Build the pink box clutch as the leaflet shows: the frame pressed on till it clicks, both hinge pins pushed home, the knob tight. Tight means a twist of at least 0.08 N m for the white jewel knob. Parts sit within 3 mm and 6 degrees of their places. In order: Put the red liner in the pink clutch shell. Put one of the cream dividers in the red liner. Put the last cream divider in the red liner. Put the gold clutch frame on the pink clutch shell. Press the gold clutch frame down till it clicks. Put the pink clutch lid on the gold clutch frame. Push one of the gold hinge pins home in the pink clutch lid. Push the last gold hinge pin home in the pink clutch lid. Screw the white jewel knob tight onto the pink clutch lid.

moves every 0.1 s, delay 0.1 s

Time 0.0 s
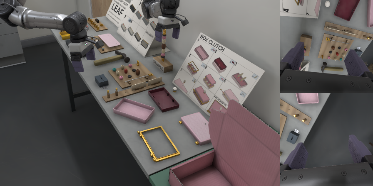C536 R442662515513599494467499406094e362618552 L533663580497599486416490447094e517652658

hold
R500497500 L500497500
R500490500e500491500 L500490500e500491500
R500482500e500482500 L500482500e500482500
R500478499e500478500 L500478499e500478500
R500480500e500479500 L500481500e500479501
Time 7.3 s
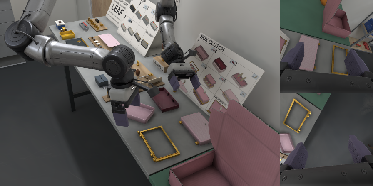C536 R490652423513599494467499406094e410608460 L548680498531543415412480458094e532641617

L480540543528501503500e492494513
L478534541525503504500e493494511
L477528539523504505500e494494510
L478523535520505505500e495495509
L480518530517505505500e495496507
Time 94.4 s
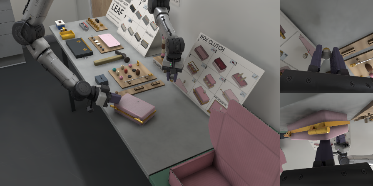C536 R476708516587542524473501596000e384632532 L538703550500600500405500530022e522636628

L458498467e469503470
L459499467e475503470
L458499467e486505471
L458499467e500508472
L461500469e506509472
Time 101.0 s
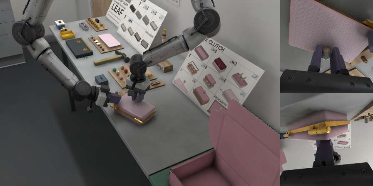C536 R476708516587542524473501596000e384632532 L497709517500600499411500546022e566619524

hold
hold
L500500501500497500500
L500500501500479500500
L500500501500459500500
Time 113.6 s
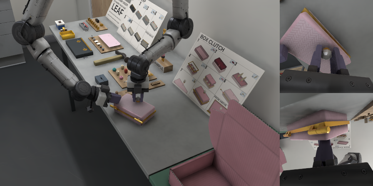C536 R476708516587542524473501596000e384632532 L497709517500600501599500486023e548647580

L499500500500552500500
L499500500500552500500
L499500500500552500500
L499500500500551500500e519489470
L499500500500551500500
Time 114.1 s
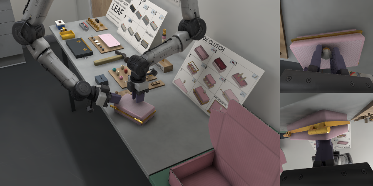C536 R476708516587542524473501596000e384632532 L498709517500600500544500410023e560643566

L499500500500552500500
L499500500500552500500
L499499500500552500500
L499499501500552501500
L499499501500552501500
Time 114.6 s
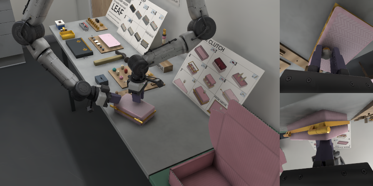C536 R476708516587542524473501596000e384632532 L498709517501600500451501413023e567636550

L499499501499552500500
L499499500499552500500
L499499500500551501500
L500499500500552501500
L500499501500552500500
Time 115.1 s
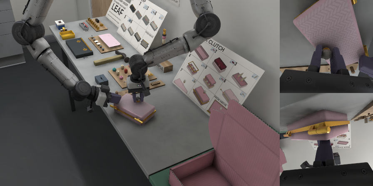C536 R476708516587542524473501596000e384632532 L497709517500600500400500492023e568627535

L500499501500548500500
L500499500500530500500
L500499500500511500500
hold
hold
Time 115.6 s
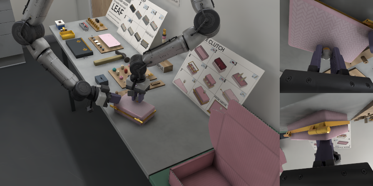C536 R476708516587542524473501596000e384632532 L497709517500600500411500546023e566620525

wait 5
L500498501500500500515
L500498501500500500511
hold
hold
L501501500
hold
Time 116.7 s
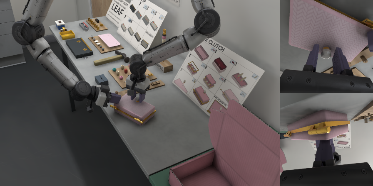C536 R476708516587542524473501596000e384632532 L497709517500600500411500546034e566620525

hold
L500501501
L500501501500488500500
L500501501500468500500
L500501502500453500500
L500500502500448500500e505517526
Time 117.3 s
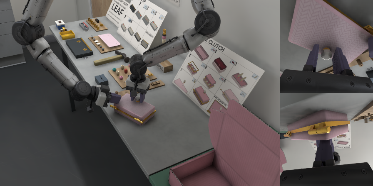C536 R476708516587542524473501596000e384632532 L497709517500600500403500526034e567622529

L500500501500448500500
L500500500500448500500
L500501501500448500500
L500500501500449500500
L500500500500449500500
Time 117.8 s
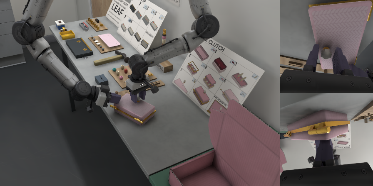C536 R476708516587542524473501596000e384632532 L497709518500600500424500435034e568632544

L500500500500448499500
L500501501500448499500
L500501501499448500500
L501500501499448500500
L500500501500449500500
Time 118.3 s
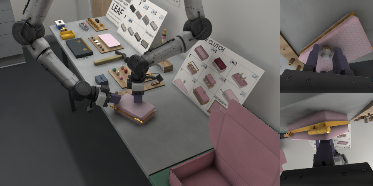C536 R476708516587542524473501596000e384632532 L497709517500600500512500401034e564640560

L499500501500449500500e483510524
L500500500500448500500
L500500500500448500500
L500500501500448500500
L499500501500448499500
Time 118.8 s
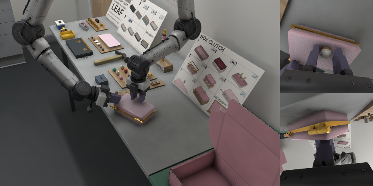C536 R476708516587542524473501596000e384632532 L498709517500600500589501454034e554645574

L500500501500449499500
L500500500500448500500e473502521
L500500500499448500500
L499500500500448499500
L499501501500448500500
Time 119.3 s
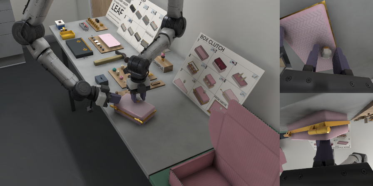C536 R476708516587542524473501596000e384632532 L498709517499600500588500547034e539647586

L500500501500448500500e467496515
L500500501500449499500
L500500500500460499500
L499500501500481500500
L501500500
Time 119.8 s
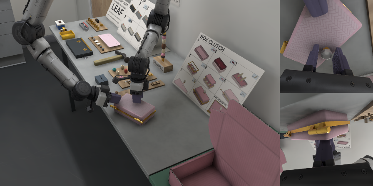C536 R476708516587542524473501596000e384632532 L497709518500600501516499599034e521645594

hold
L500500500499500500483
hold
hold
hold
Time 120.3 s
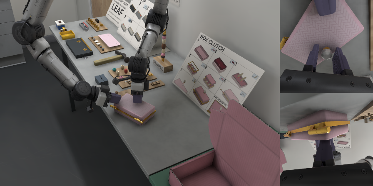C536 R476708516587542524473501596000e384632532 L497709518499600500512501599032e520645594

hold
hold
L500500501501512500493
L500500500500533500504
L500500500500547500500e535507487
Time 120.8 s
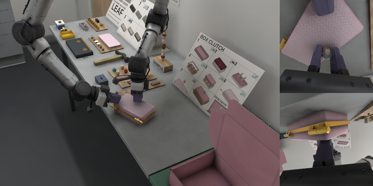C536 R476708516587542524473501596000e384632532 L497709518500600500519500598022e521645594

L500500500500551499500
L500500501500552500500
L500500501500553500500
L500500501500552500500e533499478
L500500501500552500500
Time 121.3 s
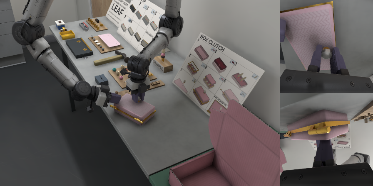C536 R476708516587542524473501596000e384632532 L497709517500600500590500544022e539647586

L500500501500552500500
L500500500500552500500
L500500500500551500500
L500500500500552500500
L500500500500552500500e523491471
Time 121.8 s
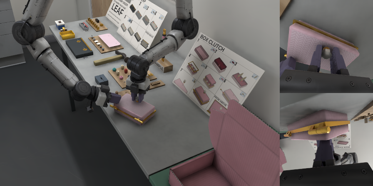C536 R476708516587542524473501596000e384632532 L497709518500600500587500450022e554645574

L500500500499552500500
L501500500499552500500
L501499500500551500500
L501499500500551500500
L501499500499552500500
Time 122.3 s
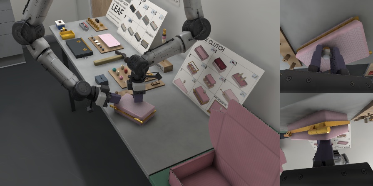C536 R476708516587542524473501596000e384632532 L497709518500600500507501400022e564640558

L501499500499552500500
L500499500499552500500
L500499500499552500500
L500499500500552500500
L500499499500552500500e500480467
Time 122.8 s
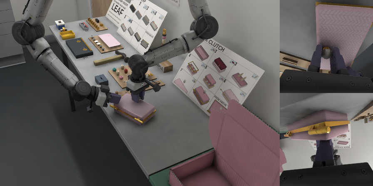C536 R476708516587542524473501596000e384632532 L497709518500600500422500438023e568632543

L500499499499552500500
L500499499499552500500
L500499500500552500500
L500499500500541500500
L500499500500520500500
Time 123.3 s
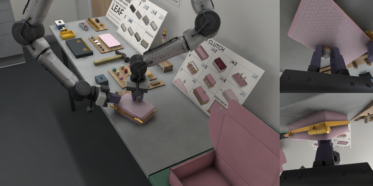C536 R476708516587542524473501596000e384632532 L497709518500600500405500530022e567621527

hold
hold
L500499500500499500515
L500499500500499500511
hold
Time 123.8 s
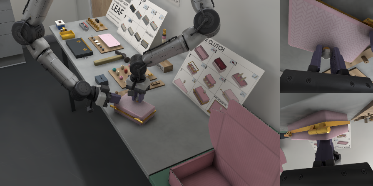C536 R476708516587542524473501596000e384632532 L497709518500600500412500547022e566619525

hold
hold
hold
L499500500500497501500
L499500500500479500500
L500500501500459500500
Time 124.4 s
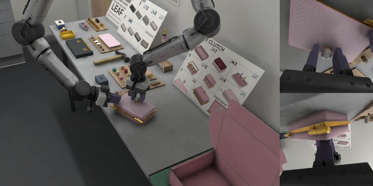C536 R476708516587542524473501596000e384632532 L497709518500600500411500545033e566619525

L500501501500449500500
L500501501500448500500
L499500501500448500500
L500500501500448500500
L500500500500448500500
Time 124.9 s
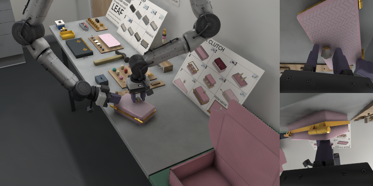C536 R476708516587542524473501596000e384632532 L497709518500600500409500460033e569629539

L500501500500448499500
L500501501500448499500
L500500501499448500500
L500500501499448500500
L500500501500449500500
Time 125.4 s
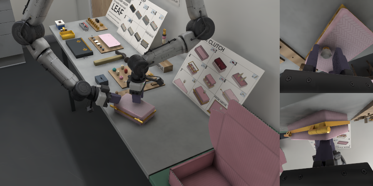C536 R476708516587542524473501596000e384632532 L497709518500600500483500402033e566638555

L500500500500449500500e486510525
L500500500500448500500
L500500500500448499500
L499501501500448499500
L500500501500448500500
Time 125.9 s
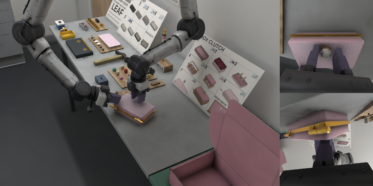C536 R476708516587542524473501596000e384632532 L497709517500600500572500430033e558644570

L500500501500448500500
L500500501499448500500e476505522
L499500501499449499500
L500500500500449500500
L499500500500448500500
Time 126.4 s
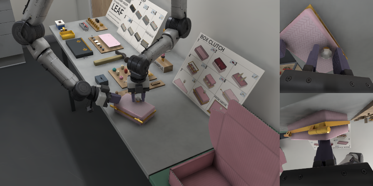C536 R476708516587542524473501596000e384632532 L497709518500600500598500520033e544647583

L500500500500448500500
L500500501500448500500e467497516
L500500501500449499500
L500500500500452499500
L499500500500470500500
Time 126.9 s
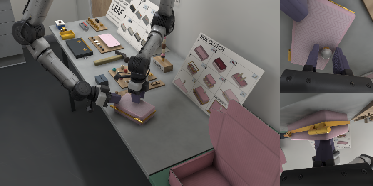C536 R476708516587542524473501596000e384632532 L498709518500600500539500592033e526646592

L500500500499489500500
L501500500
L500500501500501500483
hold
hold
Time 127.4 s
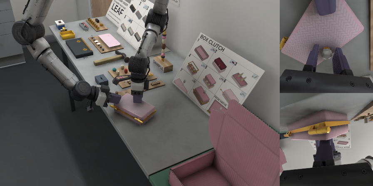C536 R476708516587542524473501596000e384632532 L497709518499600500512500599033e520645594

hold
hold
hold
L500500500500503500500
L500500500500521500493e518504495
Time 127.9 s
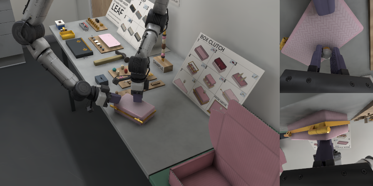C536 R476708516587542524473501596000e384632532 L497709518499600500513500599023e520645594

L500500500500541500504
L500500500500551500500
L500500500500552500500
L500500500500552500500e536502481
L500500500499552500500
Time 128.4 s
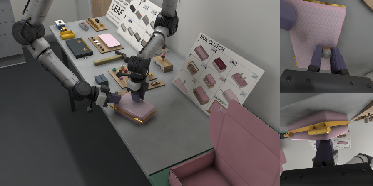C536 R476708516587542524473501596000e384632532 L497709518500600500574500568022e534647589

L500500500499553500500
L500500500500553500500
L500500500500552500500
L500500500500552500500e527494474
L500500500500552500500
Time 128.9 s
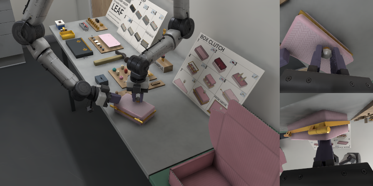C536 R476708516587542524473501596000e384632532 L497709518500600500597500477022e550646578

L500500500500552500500
L500500500500552500500
L500500500500552500500
L500499500500552500500
L500499500500552500500e515487470
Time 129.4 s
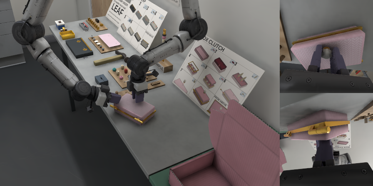C536 R476708516587542524473501596000e384632532 L497709518500600500535500406022e562641563

L500499500500551500500
L500499500500551500500
L500499500500552501500
L500499500500552501500
L500499500499552500500
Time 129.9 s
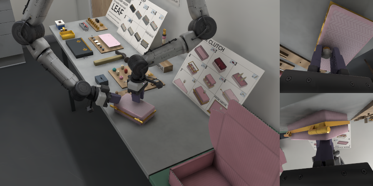C536 R476708516587542524473501596000e384632532 L497709518500600500443500418023e568634548

L500499500499552500500
L500499500500552500500
L500499500500552500500e497479468
L500499500500552500500
L500499500500548500500
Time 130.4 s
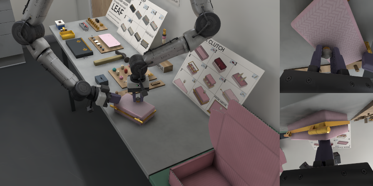C536 R476708516587542524473501596000e384632532 L497709518500600500400500502022e568624532

L500499500500530501500
L500499500500511500500
L500499500500502500500
hold
hold
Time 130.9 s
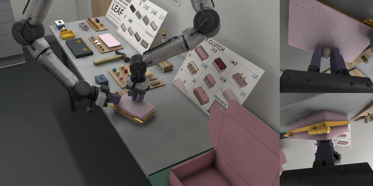C536 R476708516587542524473501596000e384632532 L498709518500600500412500547022e566619524

L500499500500500500515
L500499500500500500511
hold
hold
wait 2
L500501501500496500500
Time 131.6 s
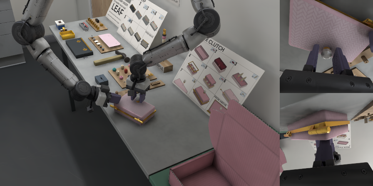C536 R476708516587542524473501596000e384632532 L498709517500600500412500547033e566619524

L500500501500478500500
L500500501500459500500
L500500501500450500500
L500501501500448500500
L500501501500448500500
